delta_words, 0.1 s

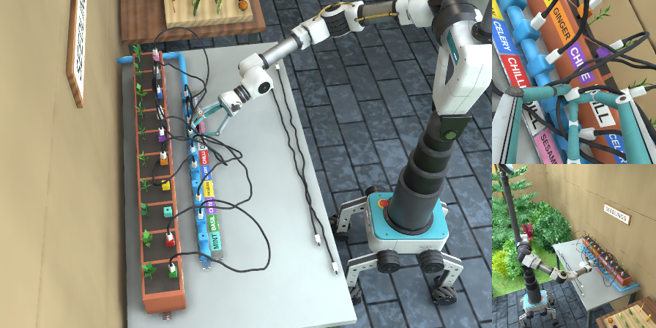R -189 1429 1269, -80 35 -48, -60 -41 69, 10, tips 0 -11 197, -7 8 193, -11 5 197. Base. Camera 2294, 0 78 62, 100 0 0

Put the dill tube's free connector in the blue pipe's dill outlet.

R right 1 down 17 away 1 tipright 1 open 71t500547474i463466466m557468459 B500500500
